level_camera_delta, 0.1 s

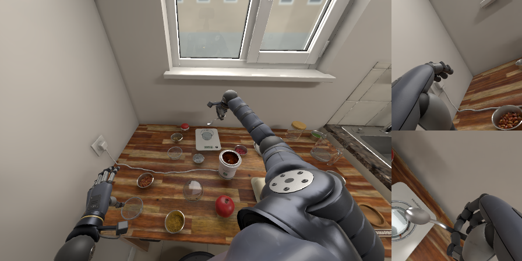R 161 508 703, 13 99 -1, -21 4 98, 0, tips 18 35 107, 19 54 108, 7 44 65, -10 42 58, -21 41 53. L -303 508 247, -2 76 65, 24 64 -73, 96, tips 15 23 117, 21 -117 117, 4 -117 118, -13 -118 115, -27 -112 97. Base. Head -37 41. Camera 682, 0 66 75, 100 0 0

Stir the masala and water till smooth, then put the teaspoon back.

R493503498504501487500t501505498i501495497m500500500r500500500l501500500 L500500500t499500500i500499499m500500500l499498498 B500500500
